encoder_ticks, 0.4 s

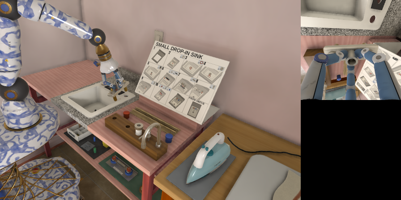R joints 34 4 2 113 -1 44 -7, 439 -234 867, 27 -17 -95, 87 -38 32, 19, tips 0 -16 145, 16 9 146, -16 9 146. Torso joints 329. Base. Camera -181 -942 1340, 68 53 -51, 65 -76 6
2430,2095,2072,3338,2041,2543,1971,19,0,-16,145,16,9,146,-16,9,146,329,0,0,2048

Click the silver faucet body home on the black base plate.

2425,2094,2074,3338,2049,2544,2010,4,0,4,134,-13,-6,126,14,-7,126,329,0,0,2048
